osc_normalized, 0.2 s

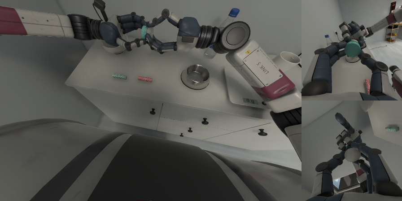R 588 80 212, 5 100 -6, -37 -4 -93, 30, tips 0 -22 144, 23 7 146, 0 25 146, -23 5 145. L 593 111 200, 0 -100 0, -96 0 -28, 26, tips 0 23 144, 23 -20 146, 0 -20 146, -23 -77 145. Camera 243 13 405, 45 9 -89, 20 -98 0

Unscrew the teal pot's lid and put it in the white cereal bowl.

[0.000, 0.000, 0.000, 0.000, 0.000, 0.000, 0.77, 0.000, -0.003, 0.009, 0.000, -0.013, -0.007, 0.000, -0.022, -0.013, 0.000, 0.013, 0.011, 0.000, 0.000, 0.000, 0.000, 0.000, 0.000, 0.82, 0.000, 0.053, 0.042, 0.000, -0.047, 0.026, 0.000, -0.043, 0.027, 0.000, 0.000, 0.000]
